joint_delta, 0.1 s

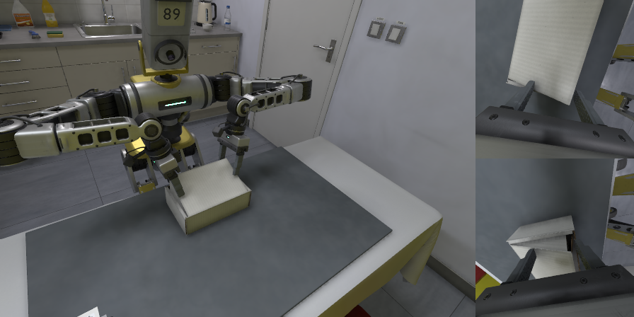R joints 104 49 -96 136 -88 73 -1, 322 -99 866, 15 23 -96, -99 2 -15, 76. L joints 102 48 -93 137 91 -75 3, 317 95 866, 16 -22 -96, -99 -6 -15, 77. Torso joints 275. Base. Camera 890 -298 1412, -64 48 -59, 55 83 8

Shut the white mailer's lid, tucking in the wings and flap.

R500460490456561528477499 L508465480454565485471499 B500500500
